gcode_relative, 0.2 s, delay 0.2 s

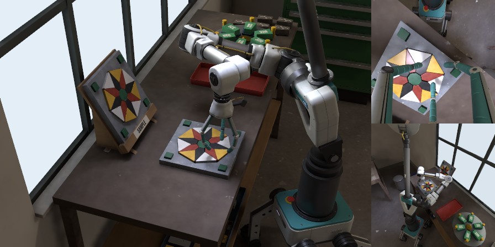R 459 37 864, 0 0 -100, 43 90 0, 67, tips 0 -40 199, 34 20 199, -34 20 199. Base. Camera 854 1289 1974, -17 -77 -61, -98 22 -1

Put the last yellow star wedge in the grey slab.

G91 G1 X25.0 Y-17.1 Z29.3 A0.0 B0.0 C0.0 S74.6
